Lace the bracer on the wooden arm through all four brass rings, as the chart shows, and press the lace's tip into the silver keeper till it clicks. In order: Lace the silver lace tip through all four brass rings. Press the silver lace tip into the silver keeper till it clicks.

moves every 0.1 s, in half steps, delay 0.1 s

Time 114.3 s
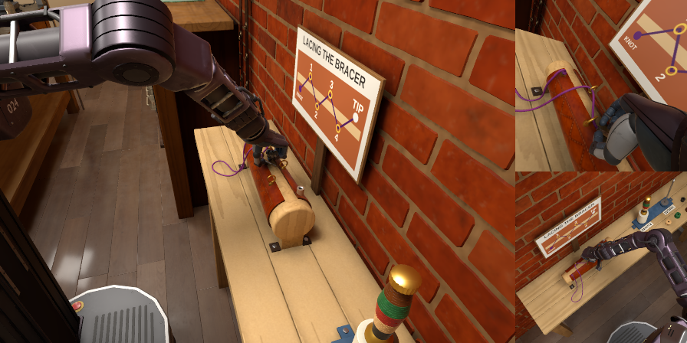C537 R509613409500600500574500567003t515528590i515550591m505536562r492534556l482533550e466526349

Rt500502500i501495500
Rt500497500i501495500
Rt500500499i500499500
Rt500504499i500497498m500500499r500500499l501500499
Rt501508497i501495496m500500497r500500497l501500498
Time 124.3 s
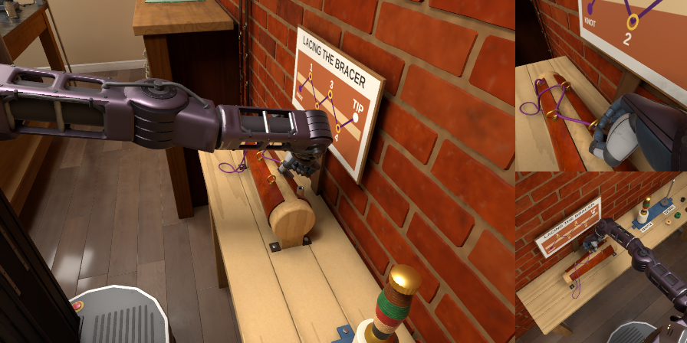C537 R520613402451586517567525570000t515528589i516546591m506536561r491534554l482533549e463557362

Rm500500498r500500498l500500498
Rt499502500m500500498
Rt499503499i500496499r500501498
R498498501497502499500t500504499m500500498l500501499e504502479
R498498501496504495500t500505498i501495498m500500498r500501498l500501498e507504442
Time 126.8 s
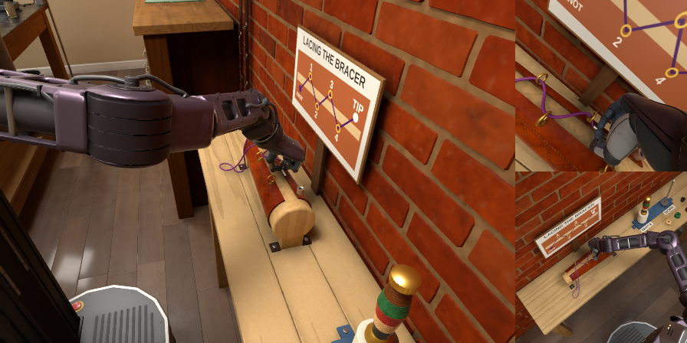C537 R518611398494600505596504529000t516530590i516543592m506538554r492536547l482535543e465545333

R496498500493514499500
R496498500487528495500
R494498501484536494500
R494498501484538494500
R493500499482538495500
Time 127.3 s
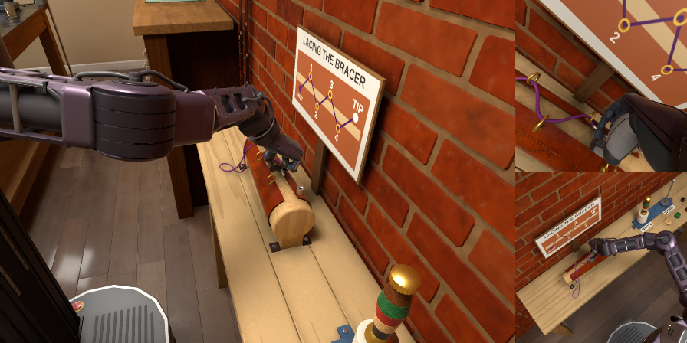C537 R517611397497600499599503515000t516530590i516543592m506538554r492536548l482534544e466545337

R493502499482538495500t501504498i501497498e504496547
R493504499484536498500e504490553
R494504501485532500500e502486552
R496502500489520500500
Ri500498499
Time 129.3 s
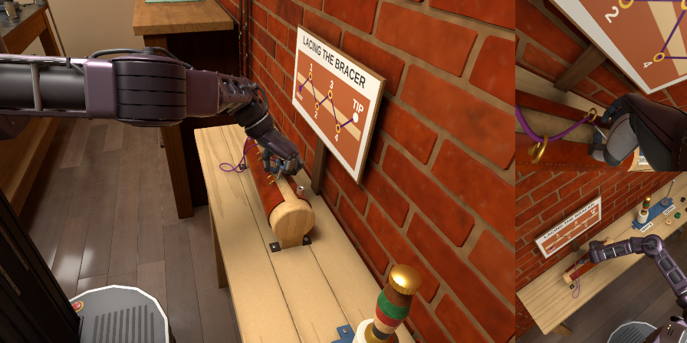C537 R516612396496599485598501481009t515525591i515556591m505536562r492534552l482534548e467542350

R498498505518480496500r500500502
R500500504521478497500
R499502503517482499500r500500501l501499501e499496470
hold
R497498503
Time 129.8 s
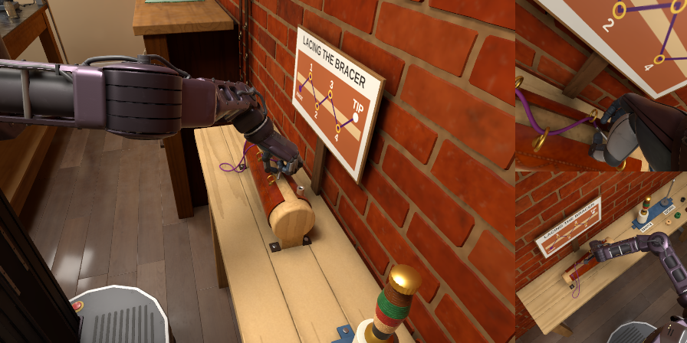C537 R517613397499600498600501494008t514525591i514555591m505536562r492534555l482533549e467542343

hold
hold
hold
hold
hold
R500500500t500504500i500495500
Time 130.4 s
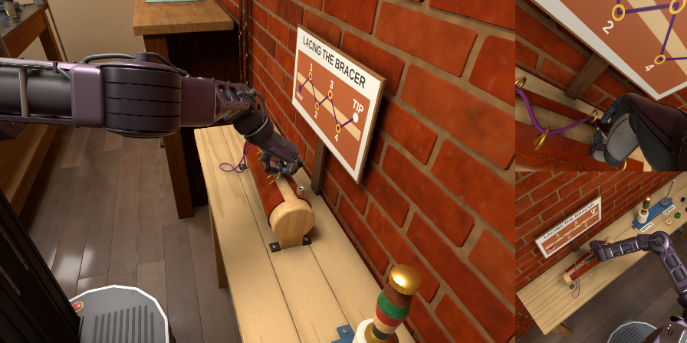C537 R516612398499600499600501496008t514525591i514555591m505536562r492534555l482533550e467542342

R502502499
R502502499500498500500
Rt501500500i500495500
Rt500497500
Ri501495500
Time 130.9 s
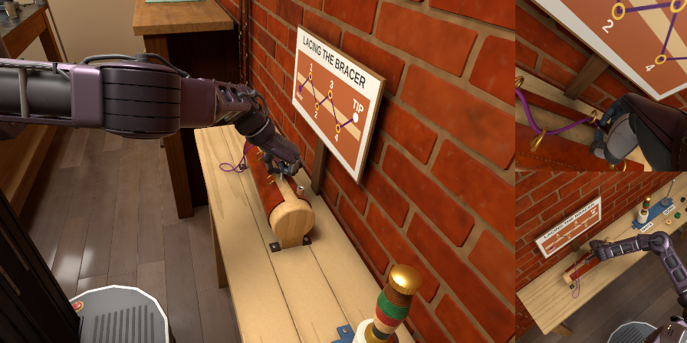C537 R517613397499600499600501496002t515528591i515550592m505536562r492534555l482533550e467542342

Ri501495500
Ri501495500
Rt500499500i500496500
R496502500t500502499i499499500
Rt500506498i500497498m500500499r500500499l500500499
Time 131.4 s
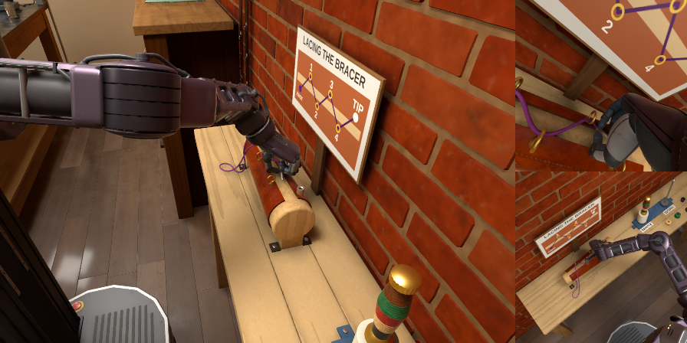C537 R517612397499600499600501496003t514525591i516545591m505536562r492534555l482533550e467542342

R496500500t501509497i501495497m500500497r500500497l500500498
R496496500t501509496i501493496
R496488500t501507497m500500497l501500498
R492468497i502493497m500500497r500500498l501500498
R487448495499498498500r500500498
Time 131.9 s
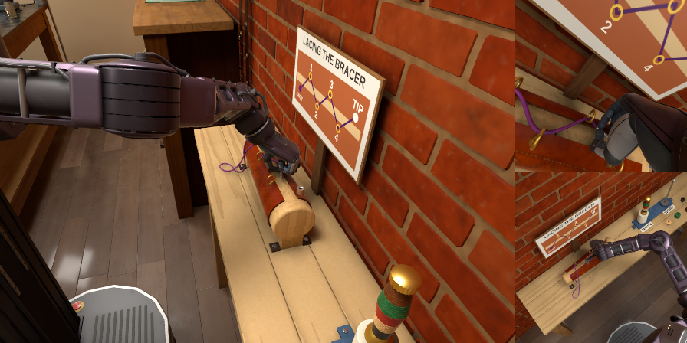C537 R517612397499600499600501496000t515530589i516544590m505536559r492533552l483533548e466541342

R481430491500496500500t501507497i502492496m500500497r500500498l500500498
R476424491500494500500r500500498l500500498
R474424490500488500500
R471436493500482500500m500500498r500501498l500501498
R474480501500474500500e493480475
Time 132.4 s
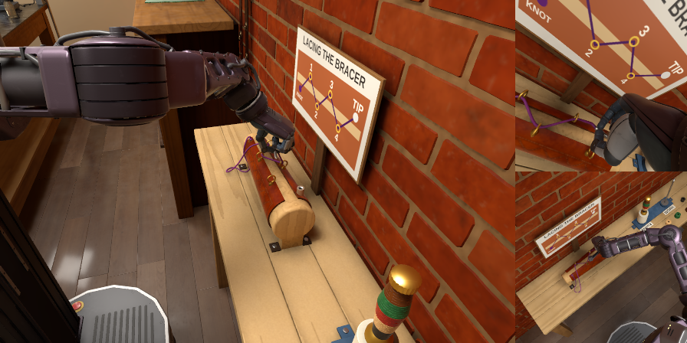C537 R512595395500600499600500502000t515530590i516543591m505536555r492533550l482533545e465533334

R481528511500470500500
R487564515498472501500m500501499r499501499l500501499
R492576512500478500500
R494572507500486500500
R495558502500492500500
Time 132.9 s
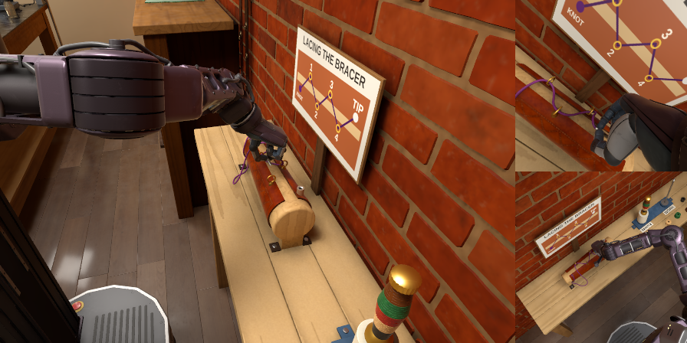C537 R509605396500600499597500523000t515530590i516543591m505537553r491535548l482535543e465535332

R496534502500496500500i502492495r500501499
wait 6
R498498501
hold
hold
R501498502500514500500
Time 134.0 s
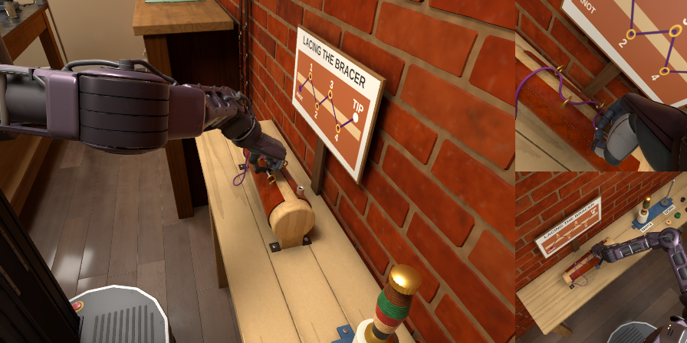C537 R509611396500600499597501525000t515530590i516543591m505537553r491536547l482535543e465540332

R503498501500526500500
R503498497500522500500
R502498490e501492502
R502500484e499490492
R503500481e496494482
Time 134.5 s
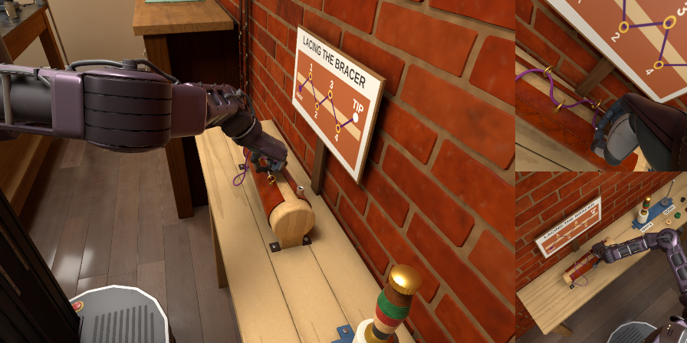C537 R510611396499600499599501513000t515530590i516543591m505537553r491536547l482535543e465540333

R502502479502500499500
R502500479506500499500t500507498i502491494r500501500
R502498484509500500500
R500502489510500502500
hold
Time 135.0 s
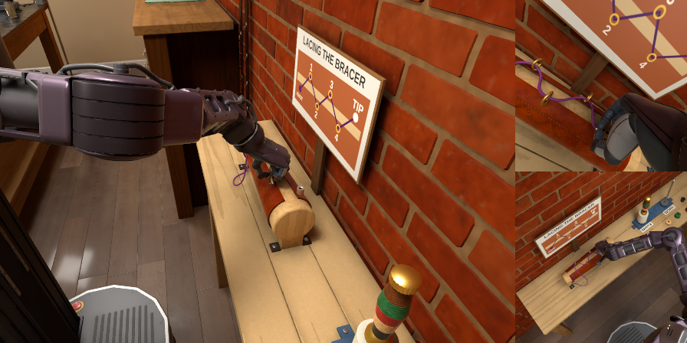C537 R511611391500600502599500514000t515530590i516543592m505537553r492536547l482535543e464540328

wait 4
R498500501
hold
hold
Rt500504499i501495497
R497500503t499500500i500499500
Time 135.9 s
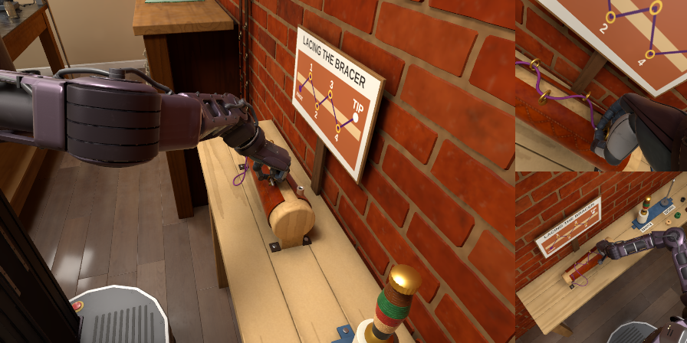C537 R511611390499600505599501514000t515530590i516543592m505537553r492536547l482535543e464541327

R497498503502500499500t500498500i500502500
R497496503t500495500i499504500
R496490500505498496500t500489500i499514500m500500502r500500501l500500501
R493484499505496491500t500491502m500499504r500498505l501498502
R495484494508494488500t500497500i499509500m500500505r500499503l500499504
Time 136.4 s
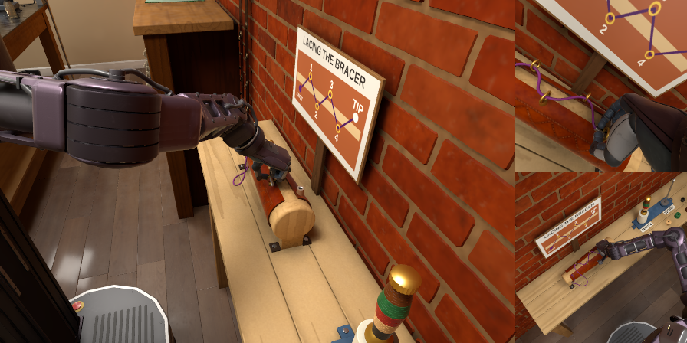C537 R511611391499600506599500514005t514525590i515547592m505537553r492536547l482535543e464541326

R500488489509492487500m500500505r500498505l500499503
R502494484511490486500m500500505r500499504
R504498480510490484500m500500504r500499504l500500503
R503506481512492483500r500500502
R501512488512492483500r500500501l500500501
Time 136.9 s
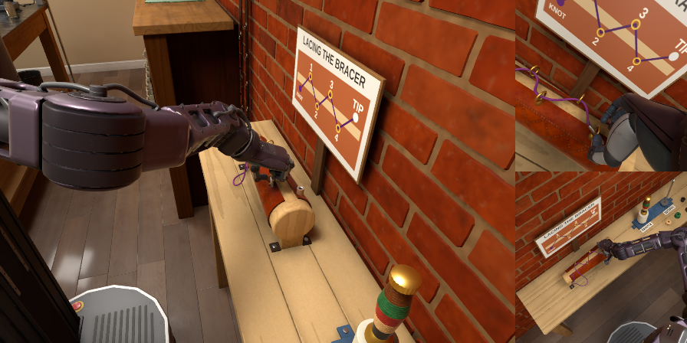C537 R511608388510599514597488520012t514522591i514556592m505537561r492534554l482533547e461543318

R500516496511492486500m500500501r500500501l500500501
R499516498509492487500
R497512499507494490500
Rl501500501
hold
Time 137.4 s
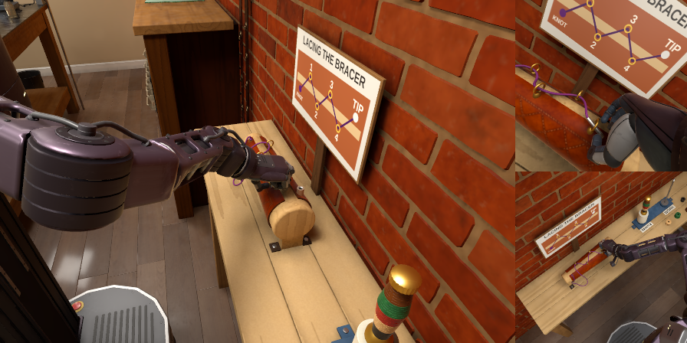C537 R512612386519595523594475524012t514522590i514557592m505537562r492534556l482533549e458549313

hold
hold
Rt500505500i500495500
hold
Ri500495500
Ri501494500
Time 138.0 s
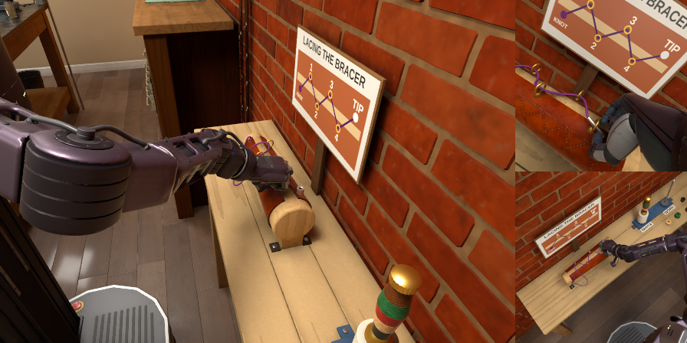C537 R512612386519595524593475525006t514526591i515553592m505537562r492534556l482533550e458549313

Rt500501500i501494500
Rt500496500i501494500
Rt500496500i501494499
Rt500499500i500499499
Rt500504499i500498498m500500499r500500499l500500499
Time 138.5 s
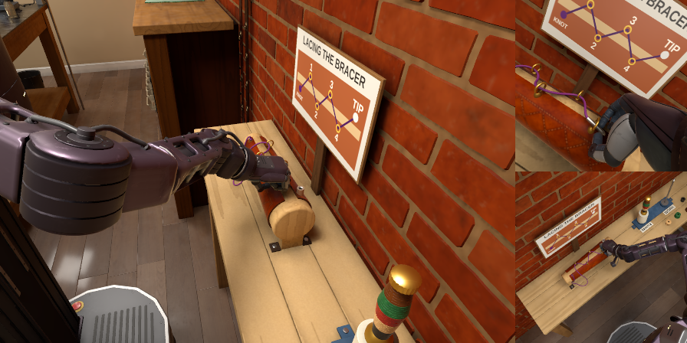C537 R512612386519595524594475525004t514524591i516545592m505537562r492534556l482533550e458549313

Rt500504500i500498500m500499500r500500499l500499500
Rt500505500m500499500r500500499
Rt500505500m500500501l500500501
Rt500503499i500498499m500501500
Rt501505497i501495496m500500498r500500498l500501498
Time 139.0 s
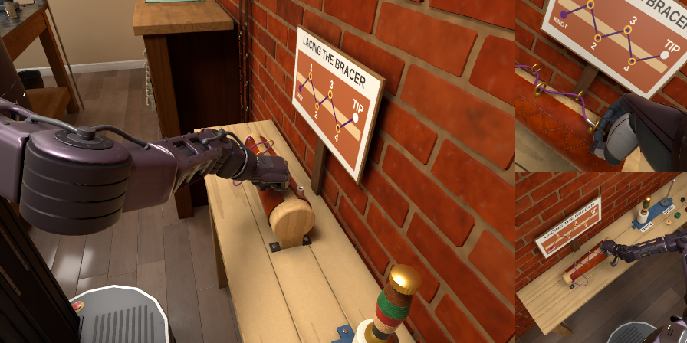C537 R512612386519595524594475525000t514529591i516544592m505536562r492534555l482533550e458549313

Rt502507495i502492494m500500497
Rr500500497l501500498
R501498497498496501500t501508497m500500497l501500498
R507498490494488505500r500500498e502474499
R512496483489478509500m500500497r500500498l500500498e506454504
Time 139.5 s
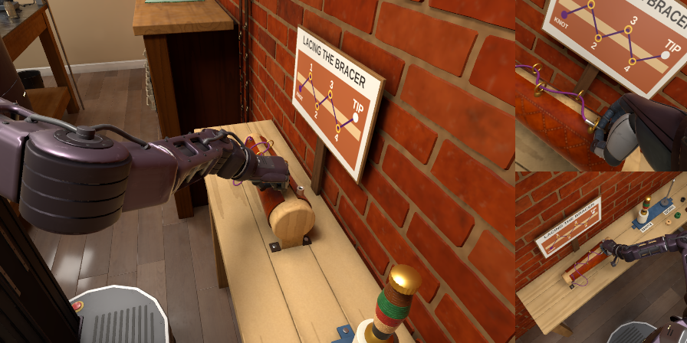C537 R512612386519595524593475526000t514529590i516543590m505536559r492534552l483533547e458549312

R514496483486468513500m500500497r500500498l500500498
R515500484485464516500
R516500491484460518500t502508496m500500497r500500498l500500498e522420554
R514500496484464518500e525418574
R518498501487474510500
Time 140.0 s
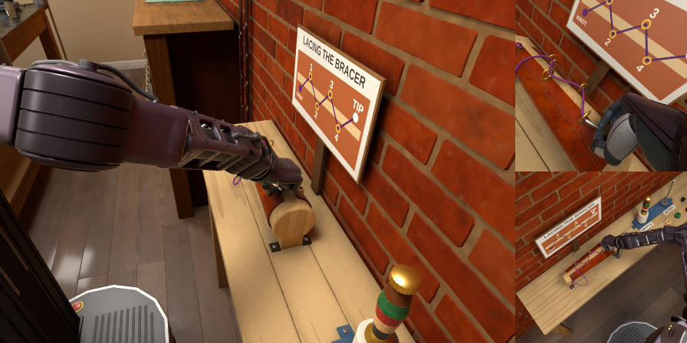C537 R515612382501599515584491553000t515530590i516543590m506536555r492534549l482533545e461535318

R518498501489482505500e511472543
R512500503492484506500m500501499r500501499l500501499e503514507
R503500503493484508500
R499498503496488506500
hold
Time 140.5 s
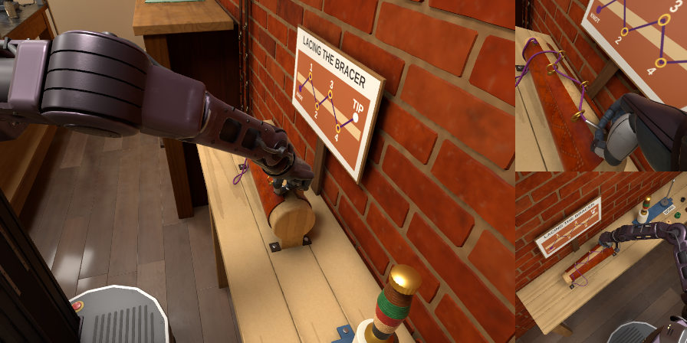C537 R518612381494600507575500566000t515530590i516543590m506537553r492534548l482534543e463531326

Rt501508497r499501499l500501499
hold
hold
hold
R498500501t501506497i501495497r500501500
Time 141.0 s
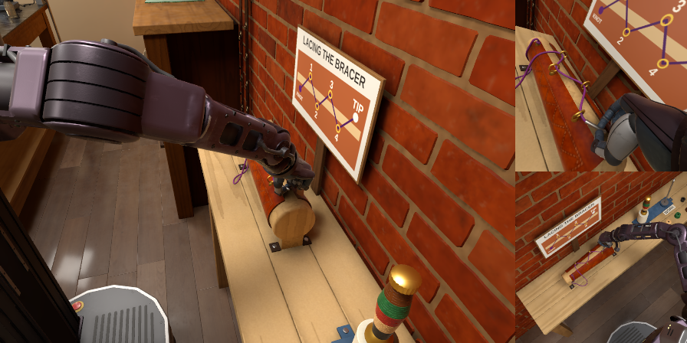C537 R518612382493600507575501567000t514530590i516543590m506537553r491535547l482535543e463533325

R498502501t500502499i500498499r500501500
Rt500499500i500501500r500499500
Rt500497500i500503500r500499500e499510494
R496498502t500495500i499505500
R495498502499500498500t501492502i499510500m500499504r500499503l500499503
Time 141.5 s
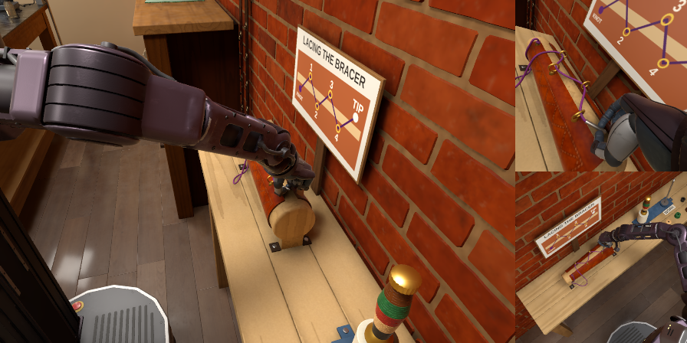C537 R518612382493600507575501567000t514528590i516545591m506537553r491535547l482535542e463533325

R489498509496500495500t501491502i499509500m500500505e501486508
R481498517491500491500t500493501i499506501m500500505r500499506l501498505e504468523
R474502520487500491500t501494501m500500505l500499502e505458535
R475504522489500490500m500500504l501498503
R485502516t501503500m500500504r500500502
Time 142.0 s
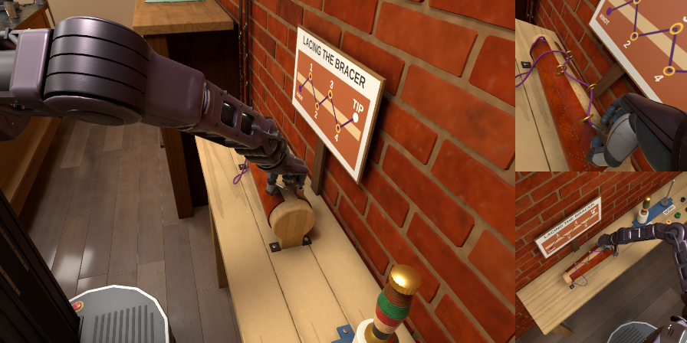C537 R515612384498600501575501567014t514519591i515555592m506537559r491534553l482533547e463529328

R491500509498500496500t500506499r500500502l501499502
hold
Rt500503500
Rr500500501l500501501
hold
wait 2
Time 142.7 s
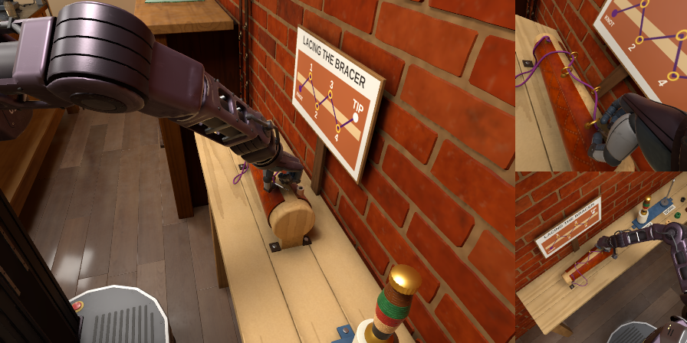C537 R514612386500600499575500567008t515525591i515554591m506537562r492533555l482533550e464526330

R499498498t500504500i501495500
R501498497
hold
Ri500495500
Rt499502500i500495500
Rt499497500i500495500
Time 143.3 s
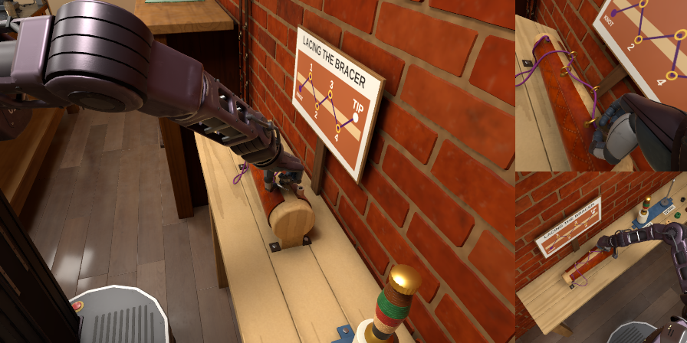C537 R514612385500600499575500567003t515528591i515549592m506537562r492533556l482533550e464526330

Ri500495500
Rt500503498i501497498m500500499r500500499
Rt501509497i501495496m500500497r500500498l500500498
Rt501511496i502494495r500500497l501500498
R498498501t501507498i501496498m500500497e499504494
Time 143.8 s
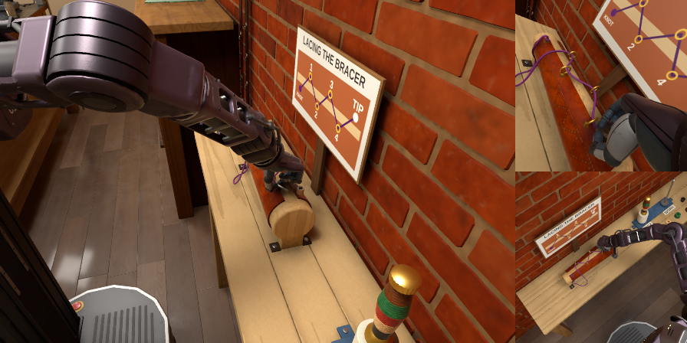C537 R515612385500600499575500567000t515528590i516543590m506537561r492533555l482533550e464526331

R498496501t500503499i500497499m500500497r500500498l501501498e500510489
R498494501r500500498e499510487
R496492500500502500500m500500497r500500498l500500498e499508487
R496488495500508500500t501504499i500496498r500500498l500500498e495506478
R495486489503516501500e491512467
